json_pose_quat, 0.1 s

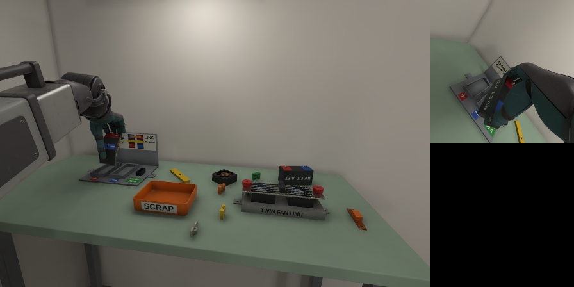R 703 256 965, 24 7 -97, 85 47 24, 93, tips 17 -7 122, 21 103 119, 5 99 123, -12 100 120, -28 96 102. Base. Camera 172 -242 1157, 92 27 -27, 29 -96 2
{"arm": {"position": [0.703, 0.256, 0.965], "rotation": [0.088, 0.508, 0.852, 0.091], "gripper": 0.093, "thumb": [0.017, -0.007, 0.122], "index": [0.021, 0.103, 0.119], "middle": [0.005, 0.099, 0.123], "ring": [-0.012, 0.100, 0.120], "little": [-0.028, 0.096, 0.102]}, "base": [0.000, 0.000, 0.000]}

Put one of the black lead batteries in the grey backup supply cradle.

{"arm": {"position": [0.730, 0.260, 0.976], "rotation": [0.074, 0.583, 0.809, 0.028], "gripper": 0.078, "thumb": [0.016, 0.045, 0.118], "index": [0.021, 0.080, 0.122], "middle": [0.004, 0.081, 0.122], "ring": [-0.012, 0.093, 0.121]}}
